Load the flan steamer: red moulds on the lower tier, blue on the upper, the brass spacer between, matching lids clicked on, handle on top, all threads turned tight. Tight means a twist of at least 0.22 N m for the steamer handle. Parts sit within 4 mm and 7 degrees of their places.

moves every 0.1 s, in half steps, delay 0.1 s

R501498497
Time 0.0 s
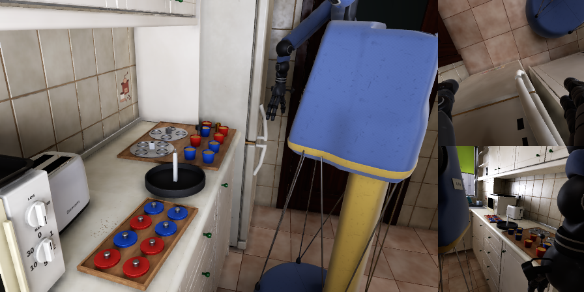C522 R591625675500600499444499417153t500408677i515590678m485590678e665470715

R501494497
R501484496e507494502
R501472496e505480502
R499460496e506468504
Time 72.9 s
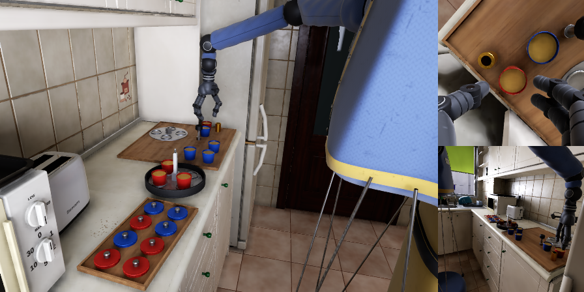C522 R491619640500600500416499445064t500456677i515543678m485543679e586490603

hold
R501496496
R501496496
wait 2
R501510496
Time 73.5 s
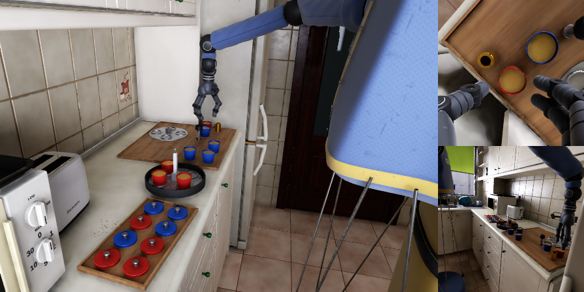C522 R490619639500600500416500445064t500456677i515543678m485543679e586490603

R499528496502500499500
R501544497e469526492
R501550497e470526494
R501540497e477526495
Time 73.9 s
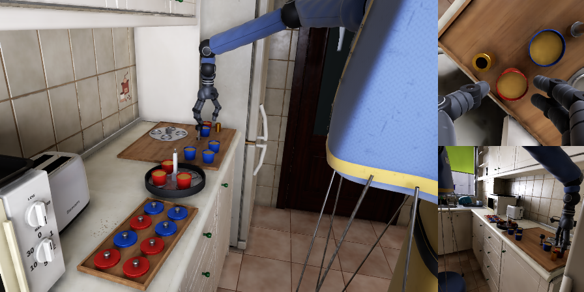C522 R490627640500600500416500445064t500456677i515543678m485543679e582493602

R503528497
R501504497
hold
hold
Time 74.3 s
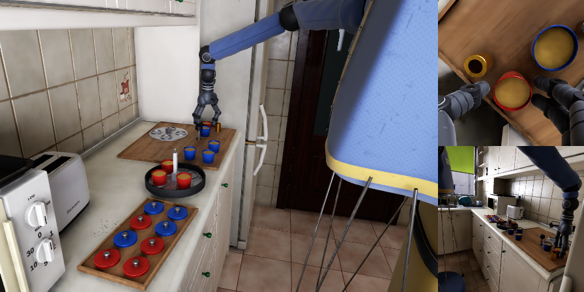C522 R490632639500600500416500445064t500456677i515543678m485543679e582495602

hold
Rt500504500i500496500m500495500
Rt500505500i500495500m500494500
Rt500505500i500495500
Rt500505500i500495500m500494500
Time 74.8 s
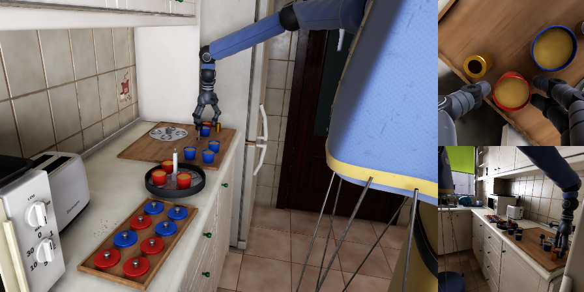C522 R490632639500600500417500445057t500459677i515539678m485539679e582495602

Rt500505500i500494500m500494500
Rt500505500m500494500
R501496497t500505500i500494500m500494500
Rt500501500i500494500m500499499
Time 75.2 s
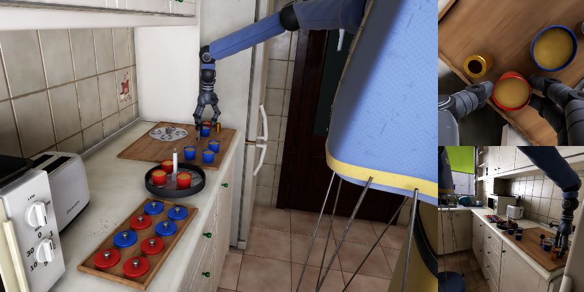C522 R490631639500600500416500445046t500464677i515533678m485533679e582495602

Ri500499500
Rt500505499i500497499m500495499
Rt500511497i500494498m500491498
Rt500514496i500491497m500488497
hold
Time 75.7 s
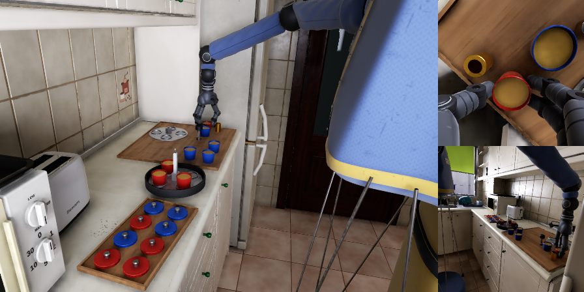C522 R490632639500600500416500445044t500465677i515532678m485532678e582495602

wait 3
R501494497
hold
R503494497
hold
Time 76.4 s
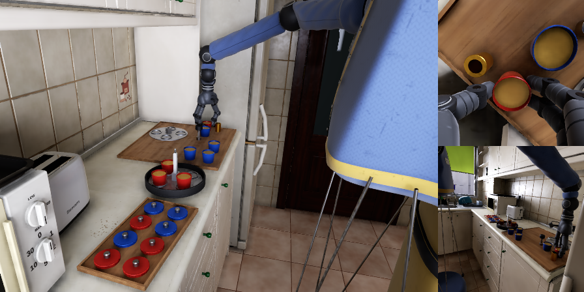C522 R490631639500600500416500445043t500466676i515531678m485532678e582495602

hold
R501478497
R501460496
R499432496
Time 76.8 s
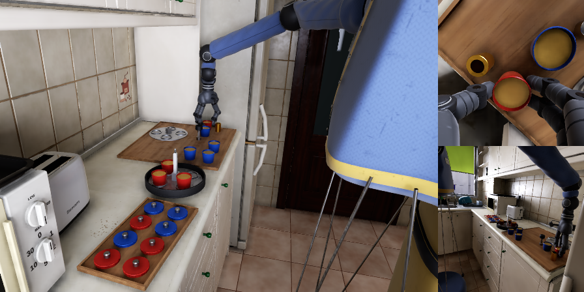C522 R490627639500600501417500445043t500466676i515531678m485532678e583494602

R500412489
R498400475500498500500e508460499
R499408454499494498500e506458500
R494434430499482498500e504466499
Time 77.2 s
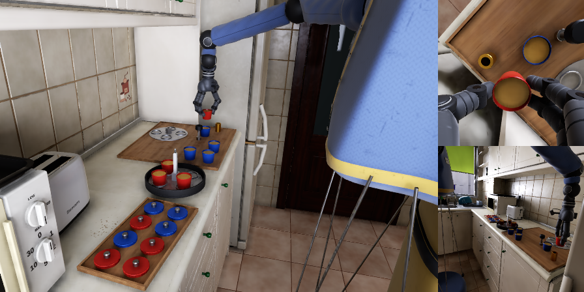C522 R490610635499600501418500443043t500466676i515531678m485532678e588485603

R494464411499470498500
R492486399499464498500
R491500391497464499500
R492508386497466499500
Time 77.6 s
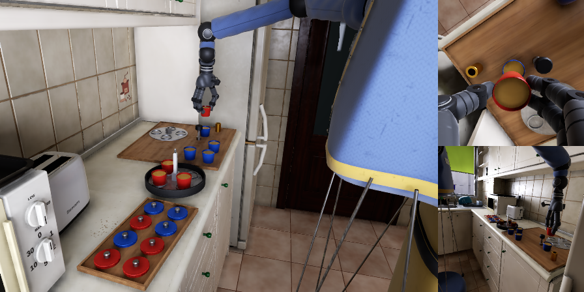C522 R488606615500600501433501426043t500466676i515531678m485532678e590482603

R492510386498466501500e482498496
R492508386498468501500
R492506386500468500500
R492506386499466498500
